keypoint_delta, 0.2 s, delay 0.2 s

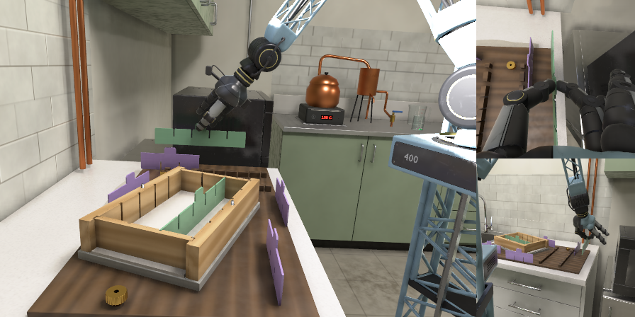R -99 184 1060, -62 78 8, 4 -7 100, 0, tips 0 -11 175, 30 107 171, 0 8 177, -30 99 175. Camera 331, 2 26 96, 100 -6 0

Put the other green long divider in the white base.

R500489498500501498500501498t500521489i500502499m500466480r500498501
